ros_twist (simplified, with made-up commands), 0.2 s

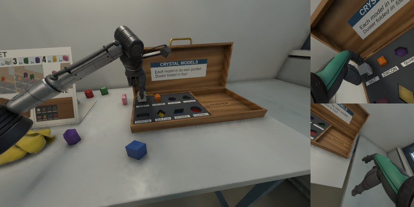R 520 -418 189, 1 0 -100, 100 1 1, 96, tips 15 -12 123, 23 106 124, 6 106 125, -10 40 66, -21 39 60. L 701 117 73, 0 1 -100, -98 -22 0, 31, tips 15 -24 124, 24 -70 125, 6 -70 125, -10 -43 55, -22 -42 51. Base. Head 6 5. Camera 294 9 266, 85 10 -51, 9 -99 -5

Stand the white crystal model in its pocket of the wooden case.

right_twist: {linear: {x: 0.000, y: 0.000, z: 0.000}, angular: {x: 0.00, y: 0.00, z: 0.00}}
right_gripper: {position: 0.096}
right_thumb: {thumb_x: 0.000, thumb_y: 0.000, thumb_z: 0.000}
right_index: {index_x: 0.000, index_y: 0.000, index_z: 0.000}
right_middle: {middle_x: 0.000, middle_y: 0.000, middle_z: 0.000}
right_ring: {ring_x: 0.000, ring_y: 0.000, ring_z: 0.000}
right_little: {little_x: 0.000, little_y: 0.000, little_z: 0.000}
left_twist: {linear: {x: 0.003, y: 0.000, z: -0.001}, angular: {x: 0.00, y: 0.00, z: 0.00}}
left_gripper: {position: 0.016}
left_thumb: {thumb_x: 0.000, thumb_y: 0.000, thumb_z: 0.000}
left_index: {index_x: 0.000, index_y: 0.000, index_z: 0.000}
left_middle: {middle_x: 0.000, middle_y: 0.000, middle_z: 0.000}
left_ring: {ring_x: 0.000, ring_y: 0.000, ring_z: 0.000}
left_little: {little_x: 0.000, little_y: 0.000, little_z: 0.000}
cmd_vel: {linear: {x: 0.000, y: 0.000}, angular: {z: 0.00}}
head: {pan: 0.00, tilt: 0.00}
